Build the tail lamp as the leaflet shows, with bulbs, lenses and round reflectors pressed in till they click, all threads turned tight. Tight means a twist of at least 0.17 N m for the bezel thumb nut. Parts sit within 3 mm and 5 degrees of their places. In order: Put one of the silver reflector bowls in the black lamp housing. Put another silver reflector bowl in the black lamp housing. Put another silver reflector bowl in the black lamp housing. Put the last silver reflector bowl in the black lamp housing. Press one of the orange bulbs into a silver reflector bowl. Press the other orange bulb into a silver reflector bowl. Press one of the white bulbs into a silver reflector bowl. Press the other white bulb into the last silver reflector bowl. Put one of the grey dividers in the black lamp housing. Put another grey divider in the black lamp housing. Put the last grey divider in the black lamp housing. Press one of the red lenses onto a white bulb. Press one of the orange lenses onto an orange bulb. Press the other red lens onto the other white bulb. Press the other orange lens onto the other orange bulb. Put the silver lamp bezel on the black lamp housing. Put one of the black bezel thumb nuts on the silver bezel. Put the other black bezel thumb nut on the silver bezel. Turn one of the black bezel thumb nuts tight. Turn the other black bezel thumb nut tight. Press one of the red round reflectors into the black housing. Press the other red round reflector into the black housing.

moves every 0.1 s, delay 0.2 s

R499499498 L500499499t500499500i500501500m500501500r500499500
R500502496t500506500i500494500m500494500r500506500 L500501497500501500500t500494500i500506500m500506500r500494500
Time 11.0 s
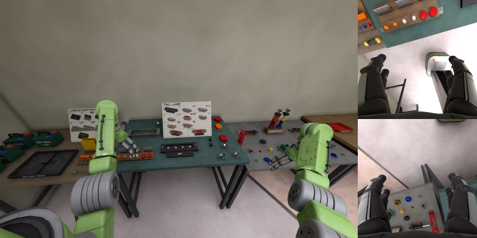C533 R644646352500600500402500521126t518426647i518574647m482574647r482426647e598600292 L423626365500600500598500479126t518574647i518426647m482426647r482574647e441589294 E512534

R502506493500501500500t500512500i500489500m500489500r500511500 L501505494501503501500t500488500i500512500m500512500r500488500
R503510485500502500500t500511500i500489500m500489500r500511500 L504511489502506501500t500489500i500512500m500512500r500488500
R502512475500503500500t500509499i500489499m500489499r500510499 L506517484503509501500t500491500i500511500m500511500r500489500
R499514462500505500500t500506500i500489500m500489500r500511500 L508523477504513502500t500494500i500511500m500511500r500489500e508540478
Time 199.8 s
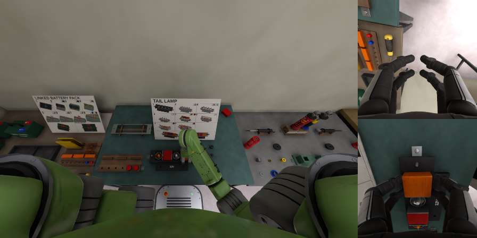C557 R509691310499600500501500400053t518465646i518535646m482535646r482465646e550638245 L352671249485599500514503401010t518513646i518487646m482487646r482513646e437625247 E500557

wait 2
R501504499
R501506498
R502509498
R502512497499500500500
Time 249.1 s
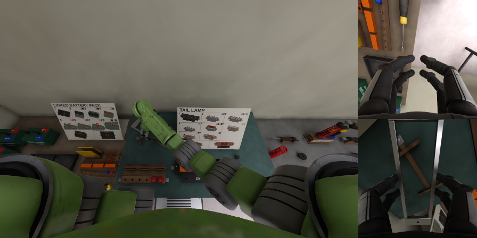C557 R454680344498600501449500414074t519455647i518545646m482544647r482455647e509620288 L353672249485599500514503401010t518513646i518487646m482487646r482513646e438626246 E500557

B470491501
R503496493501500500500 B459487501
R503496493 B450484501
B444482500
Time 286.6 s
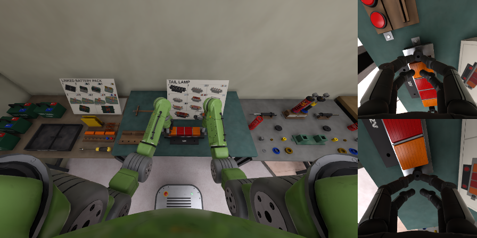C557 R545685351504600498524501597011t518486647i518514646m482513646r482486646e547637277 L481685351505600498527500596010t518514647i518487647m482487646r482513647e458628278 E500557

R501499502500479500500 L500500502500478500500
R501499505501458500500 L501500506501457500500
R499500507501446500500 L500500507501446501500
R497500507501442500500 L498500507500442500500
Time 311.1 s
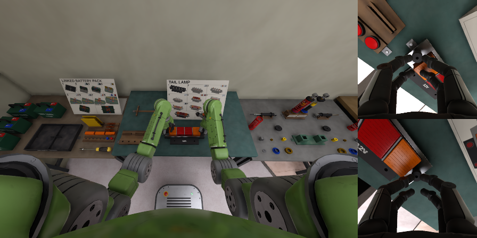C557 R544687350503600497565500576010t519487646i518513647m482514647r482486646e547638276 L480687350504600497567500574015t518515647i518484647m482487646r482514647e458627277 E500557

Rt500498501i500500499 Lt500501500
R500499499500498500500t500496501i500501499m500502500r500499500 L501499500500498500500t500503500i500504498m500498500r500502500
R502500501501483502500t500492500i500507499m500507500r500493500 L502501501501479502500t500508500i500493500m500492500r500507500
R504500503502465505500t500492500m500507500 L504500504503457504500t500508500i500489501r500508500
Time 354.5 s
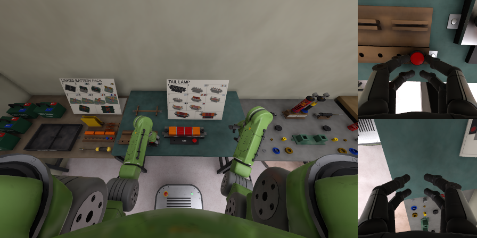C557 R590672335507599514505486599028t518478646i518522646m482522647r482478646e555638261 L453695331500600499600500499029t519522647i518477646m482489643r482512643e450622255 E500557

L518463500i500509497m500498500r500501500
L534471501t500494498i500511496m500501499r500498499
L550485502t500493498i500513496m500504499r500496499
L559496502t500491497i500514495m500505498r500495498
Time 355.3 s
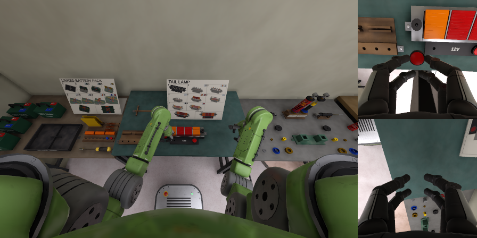C557 R590672335507599514505486599028t518478646i518522646m482522647r482478646e555638261 L481678332499600499600501499028t519521646i518477646m482490643r482510642e455614260 E500557

L506525499t500506504i500492505m500489505r500510505
L500518499500500499500t500508504r500511505
L499509499
hold
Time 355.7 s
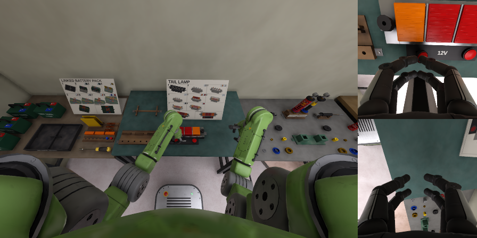C557 R590671335507599514505486599028t518478646i518521646m482522647r482478646e555638261 L491688332499600499600501499002t519510643i518492642m482492643r482508643e458618264 E500557

hold
hold
hold
hold
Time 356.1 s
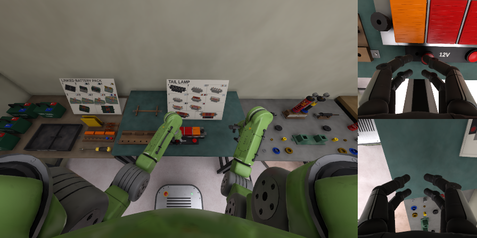C557 R590671335507599514505486599028t518478646i518521646m482522647r482478646e555638261 L491691333500600499600500499019t519518646i518483647m482482647r482518646e458618264 E500557

hold
hold
hold
hold
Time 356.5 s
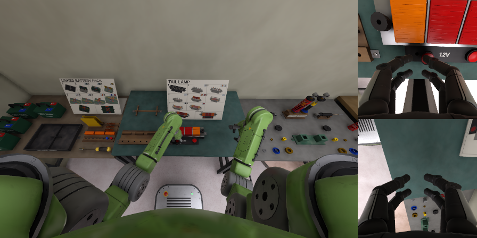C557 R590671335507599514505486599028t518478646i518521646m482522647r482478646e555638261 L491691333500600499600500499019t519518647i518483647m482482647r482518646e458618264 E500557

hold
L500496499
L500493499
L502491499
L505492498
L510495497
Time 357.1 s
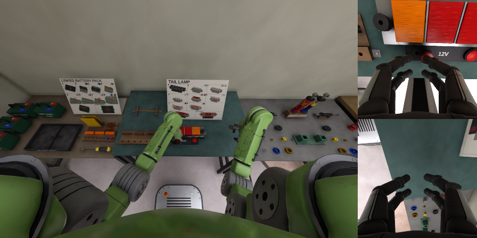C557 R590671335507599514505486599028t518478646i518522646m482522647r482478646e555638261 L491689333500600499600500499019t519518647i518483647m482482647r482518646e458618264 E500557

L513498496501500500500
L510499497
L506500497
hold
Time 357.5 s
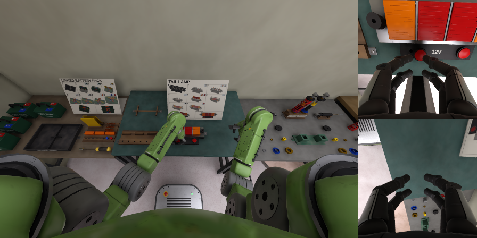C557 R590671335507599514505486599028t518478646i518522646m482522647r482478646e555638261 L496687332499600500600501499019t519518647i518483647m482482647r482518646e459617264 E500557

L500500499
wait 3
Lt500506500i500494500m500494500r500506500
Lt500511500i500488500m500489500r500511500
Lt500511500m500489500r500511500
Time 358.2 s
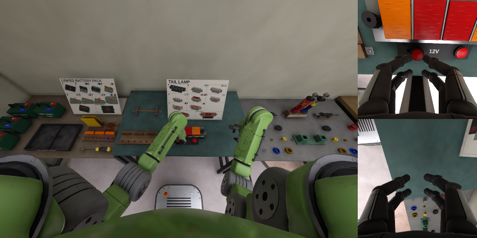C557 R590671335507599514505486599028t518478646i518522646m482522647r482478646e555638261 L497687331500600500600500499019t519518647i518483647m482482647r482518646e460617264 E500557

Li500492500
hold
hold
L499501499
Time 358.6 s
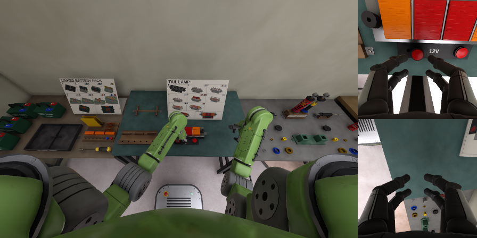C557 R590671335507599514505486599028t518478646i518522646m482522647r482478646e555638261 L497687331500600500600500499042t519529647i518472647m482471647r482529647e460617264 E500557

L499505499
L499510499
L499514499500501500500
L500513499
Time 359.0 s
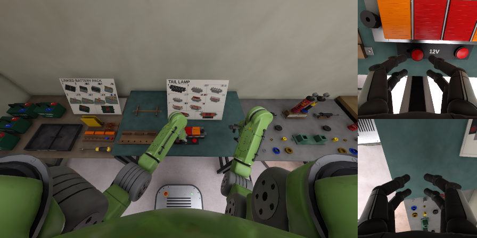C557 R590671335507599514505486599028t518478646i518521646m482522647r482478646e555638261 L497688331500600500600500499044t519530647i518470647m482470647r482530647e460617264 E500557

L500509499
hold
L499501499
hold
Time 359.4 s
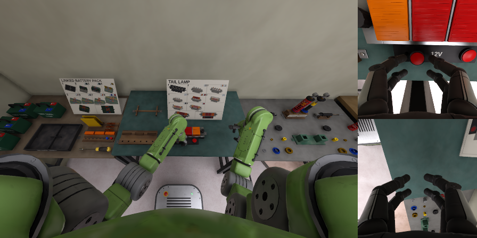C557 R590671335507599514505486599028t518478646i518522646m482522647r482478646e555638261 L497694331500600500600500498044t519530647i518470647m482470647r482530647e460619265 E500557

hold
L499499499
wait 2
Lt500494500i500506500m500506500r500494500
Lt500489500i500511500m500512500r500489500
Lt500498499i500503499m500503499r500497499
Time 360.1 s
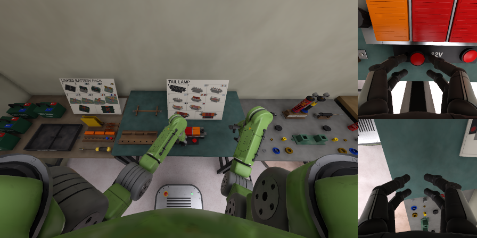C557 R590671335507599514505486599028t518478646i518522646m482522647r482478646e555638261 L497694331500600500600500498044t519530647i518470647m482470647r482530647e460619265 E500557

Lt500494498i500510497m500510497r500491497
Lt500490497i500516495m500514495r500486495
Lt500487496i500519494m500518494r500483494
Lm500512496r500488496
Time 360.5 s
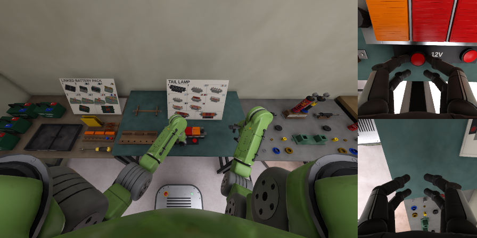C557 R590671335507599514505486599028t518478646i518522646m482522647r482478646e555638261 L497694331500600500600500498030t519524646i518477646m482480645r482520645e460619265 E500557

Lt500486496i500518494m500507498r500493498
Lr500497500
hold
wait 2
L498497499
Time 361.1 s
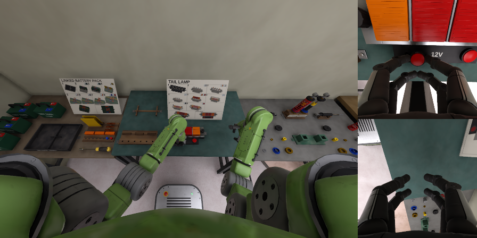C557 R590671335507599514505486599028t518478646i518521646m482522647r482478646e555638261 L497694331500600500600500498028t519522646i518478646m482494642r482507642e460619265 E500557

L496495500
L489495501
L483495502
L485497502
L491499500
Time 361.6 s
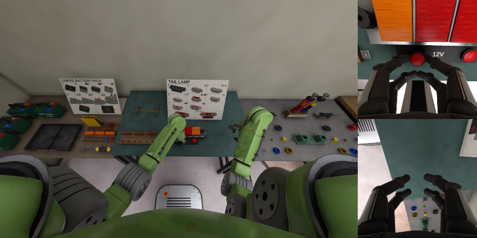C557 R590671335506599514505486599028t518478646i518521646m482522647r482478646e555638261 L495693332500600500600500498028t519522646i518478646m482494642r482507642e459619264 E500557

hold
hold
hold
hold
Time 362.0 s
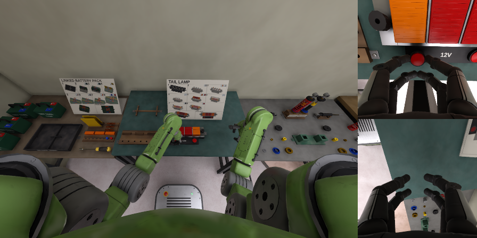C557 R590671335507599514505486599028t518478646i518522646m482522647r482478646e555638261 L491692332500600500600500498028t519522646i518478646m482494642r482507642e458619264 E500557

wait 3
L499500500
L499502501500500499500
L499504500
L499504499
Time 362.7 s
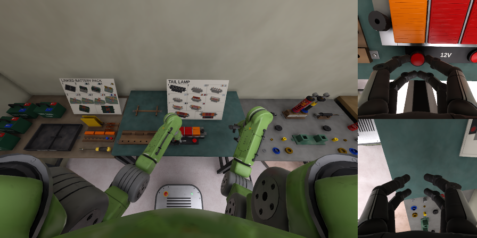C557 R590671335507599514505486599028t518478646i518521646m482522647r482478646e555638261 L491692333500600500600500498028t519522646i518478646m482494642r482507642e458619264 E500557

L499504499
L499505499
L499505499
L500505499
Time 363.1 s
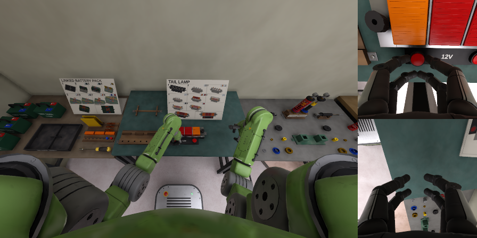C557 R590671335507599514505486599028t518478646i518521646m482522647r482478646e555638261 L491694333500600499600500498028t519522646i518478646m482494642r482507642e458619264 E500557

L500504499
hold
hold
hold
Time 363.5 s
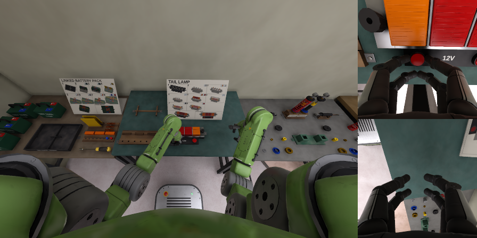C557 R590671335507599514505486599028t518478646i518522646m482522647r482478646e555638261 L491696333500600500600500498028t519522646i518478646m482494642r482507642e458620264 E500557

L499500500
hold
L500500499
hold
hold
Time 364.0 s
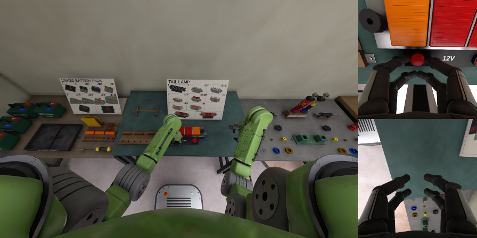C557 R590671335507599514505486599028t518478646i518522646m482522647r482478646e555638261 L491696333501600500600499498028t519522646i518478646m482494642r482507642e458620264 E500557

L499500499
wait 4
Lt500492497i500511497m500501499r500498499
Lt500499500i500502500m500501500r500499500
L499501499t500501500i500499500m500499500r500501500
Lt500501500i500498500m500498500r500502500
Lt500502500i500498500m500498500r500503500
L499501499499500499500t500503500i500497500m500497500r500503500
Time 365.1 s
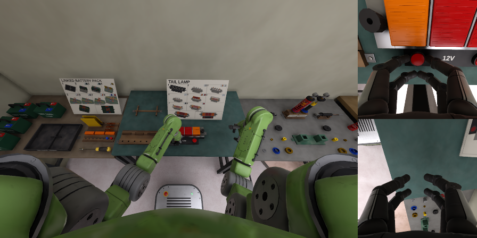C557 R590671335507599514505486599028t518478646i518522646m482522647r482478646e555638261 L491696333500600500600500498030t519523647i518477646m482493642r482507642e458620264 E500557

Lt500506500i500494500m500489502r500511502
Lt500506500i500493501m500485504r500514504
Lt500506500i500492501m500486504r500513504
Li500492502m500490503r500509503
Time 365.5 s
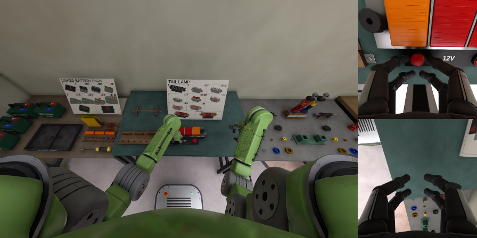C557 R590671335507599514505486599028t518478646i518522646m482522647r482478646e555638261 L491696333501600499600499498036t519527646i518475645m482486643r482514643e458620264 E500557

L499499499t500499500i500492502r500505501
L499494499t500496501r500503501
L499490498500500500500t500496500i500494501m500498500
L500491498i500502500
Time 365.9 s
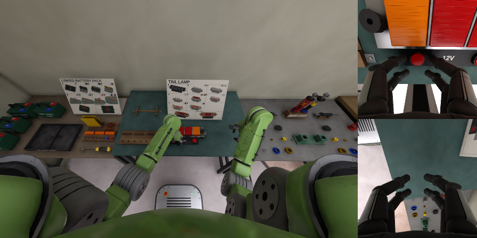C557 R590671335506599514505486599028t518478646i518521646m482522647r482478646e555638261 L491696333501600499600499498046t519531646i518468647m482474646r482526646e458620265 E500557

L500495498501500501500i500506500r500501500
Li500507499
hold
hold
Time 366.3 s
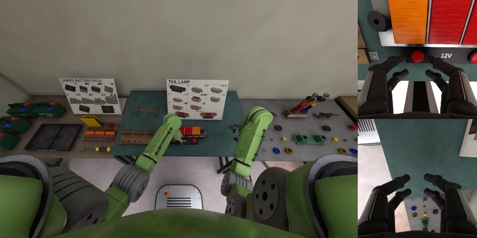C557 R590671335507599514505486599028t518478646i518522646m482522647r482478646e555638261 L491693333500600500600500498042t519527646i518469647m482473646r482527647e458619264 E500557

Lt500496500i500504500m500504500r500495500
L499499499t500491500i500509500m500510500r500490500
Lt500489500i500511500m500512500r500488500
Lt500497500i500502500m500502500r500498500
Lt500495499i500507498m500507498r500492498
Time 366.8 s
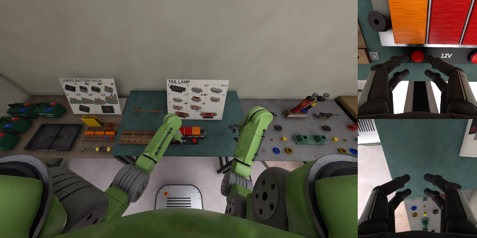C557 R590671335507599514505486599028t518478646i518521646m482522647r482478646e555638261 L491693333500600500600500498032t519523646i518475646m482476646r482523647e458619263 E500557

Lt500497500i500503500m500503500r500496500
Lt500496500i500504500r500496500
Li500503501m500502501
L500500499t500497499i500505498m500505498r500494498
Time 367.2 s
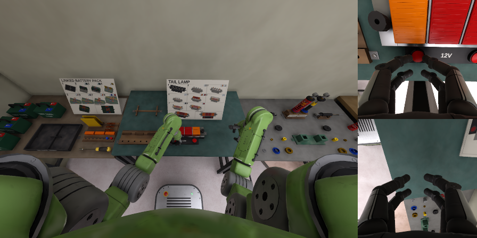C557 R590671335507599514505486599028t518478646i518522646m482522647r482478646e555638261 L491692333500600500600500498017t519516646i518483646m482484646r482515646e458619264 E500557

L500503499t500500501i500500501m500501500r500500501
L499506499t500498499i500503499m500503499r500497499
L499506499t500501501i500499501m500498501r500503501
L498508497m500499501
